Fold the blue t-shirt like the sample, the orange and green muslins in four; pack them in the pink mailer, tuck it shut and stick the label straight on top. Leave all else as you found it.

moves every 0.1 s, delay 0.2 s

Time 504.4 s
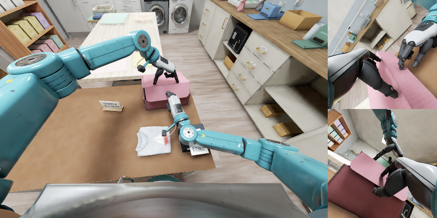C554 R505611345471556577494418557028t515517624i515576625m506544575e591596272 L504596361498600508401499487072t516512623i516394624m506456574e430546307 E500554

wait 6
Ri499500500
hold
hold
hold
Ri500501501
hold
hold
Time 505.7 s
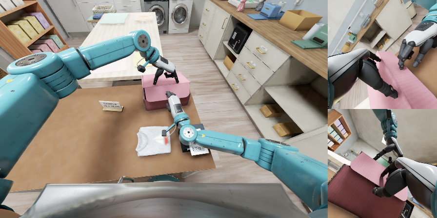C554 R505611345471556577494418557028t515517624i515576625m506544575e591596272 L504596361498600508401499487072t516512623i516394624m506456574e430546307 E500554

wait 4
Ri500500499 Li500501500
hold
hold
hold
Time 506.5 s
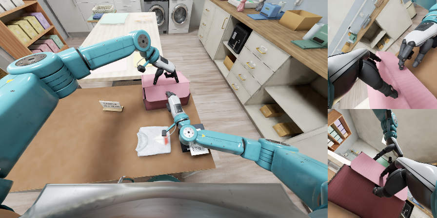C554 R505611345471556577494418557028t515517624i515576625m506544575e591596272 L504596361498600508401499487072t516512623i515395624m506456574e430546307 E500554

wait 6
Ri500499501
Li500502500
hold
Li500501500
Li500499500
hold
Li500499500
Ri500500499 Li500499500
hold
hold
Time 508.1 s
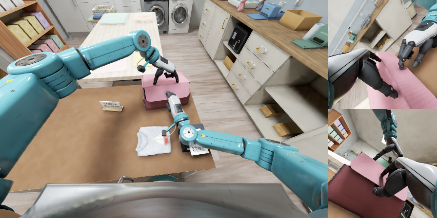C554 R505611345471556577494418557028t515517624i515576626m506544575e591596272 L504596361498600508401499487072t516512623i515395623m506456574e430546307 E500554

L500500500499500500500
R500500499 L499496501
R500500497 L499492502
R500499494 L499488502
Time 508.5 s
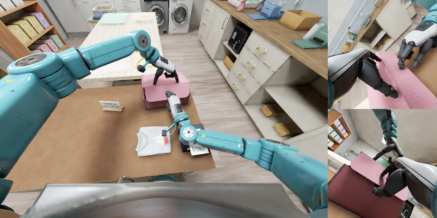C554 R505611345471556577494418557028t515517624i515576625m506544575e591596272 L504595361498600507401499487072t516512623i515394623m506456574e430546307 E500554

R501499491 L499487502500501501500
R501499490 L498487502
R501499491i499499501 L498487503500500500500
R500498493 L496487503
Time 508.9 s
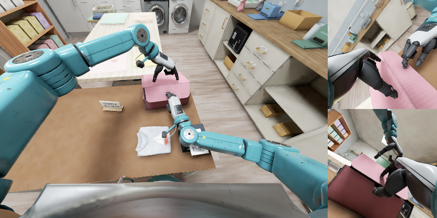C554 R506611341471556577494418557028t515517624i515576625m506544575e592597271 L503590362498600507401499488072t516512623i515394623m506456574e430543307 E500554

R500499495i500500501 L495487503500499498500
Ri500500499 L494490504501499497500
Ri500500499 L492492504502499496500
R500500500 L490495504502498495500
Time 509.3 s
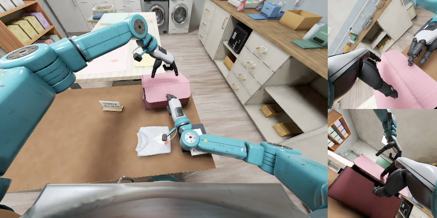C554 R506610339471556577494418557028t515517624i515577626m506544575e592597270 L501585363500600508401501487072t516512623i515394623m506456574e429541307 E500554

L489497505502497494500
L487500505503497493500
L485501506504497492500
L483503507504496492500e477508492
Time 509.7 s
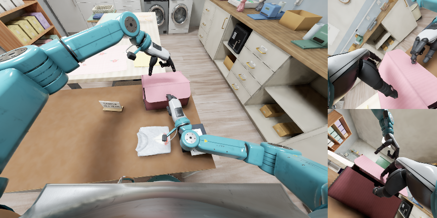C554 R506610339471556577494418557028t515517624i515576625m506544575e592597270 L497583365508599512402510483072t516512623i515394623m506456574e422544305 E500554

L481505507504496492500
L480506508504496493500
L480506509504496493500
L480506509504496493500
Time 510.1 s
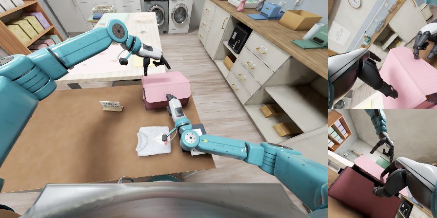C554 R506611339471556577494418557028t515517624i515576625m506544575e592597270 L490585368517597518404521479072t516512623i515394623m506456574e413548302 E500554

L480507509503496493500
L482508509503497494500
L485510509503498494500
L488512507502499494500
